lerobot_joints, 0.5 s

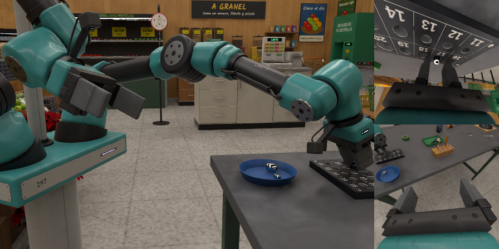R joints -1 12 141 15 -44 138, 521 -317 190, 93 -4 -37, 5 -98 21, 94. L joints -18 80 36 -46 63 73, 898 42 35, 35 26 -90, -61 79 0, 28. Camera 804 -713 268, -38 90 -22, 92 39 0
{"right_j1.pos": -1.5, "right_j2.pos": 12.0, "right_j3.pos": 141.1, "right_j4.pos": 15.2, "right_j5.pos": -44.2, "right_j6.pos": 138.2, "right_grip.pos": 100, "left_j1.pos": -18.5, "left_j2.pos": 79.6, "left_j3.pos": 35.8, "left_j4.pos": -45.8, "left_j5.pos": 62.5, "left_j6.pos": 73.3, "left_grip.pos": 30}

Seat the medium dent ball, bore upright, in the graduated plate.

{"right_j1.pos": -1.5, "right_j2.pos": 12.0, "right_j3.pos": 141.1, "right_j4.pos": 15.2, "right_j5.pos": -44.2, "right_j6.pos": 138.2, "right_grip.pos": 100, "left_j1.pos": -18.5, "left_j2.pos": 79.6, "left_j3.pos": 35.9, "left_j4.pos": -45.9, "left_j5.pos": 62.5, "left_j6.pos": 73.4, "left_grip.pos": 18}
